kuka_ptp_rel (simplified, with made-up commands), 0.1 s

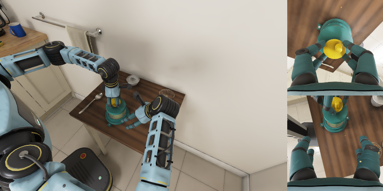R joints 68 78 -62 109 119 -79 29, 428 -245 162, 0 59 -81, 100 1 1, 112, tips 19 -66 131, 19 66 131, -19 66 131, -19 -66 131. L joints 90 -2 -85 78 -92 96 -55, 428 -90 123, 1 3 -100, -71 -71 -2, 37, tips 20 24 129, 19 -29 131, -19 -28 131, -19 25 131. Torso joints 631. Base. Camera 190 -484 679, 51 42 -75, 67 -74 3

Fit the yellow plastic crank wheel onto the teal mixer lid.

L: GRIP(42.1)
L: SET_thumb({thumb_x 0.2, thumb_y 2.3, thumb_z 0.0})
L: SET_index({index_x 0.0, index_y -2.6, index_z 0.0})
L: SET_middle({middle_x 0.0, middle_y -2.5, middle_z 0.0})
L: SET_ring({ring_x 0.0, ring_y 2.3, ring_z 0.1})
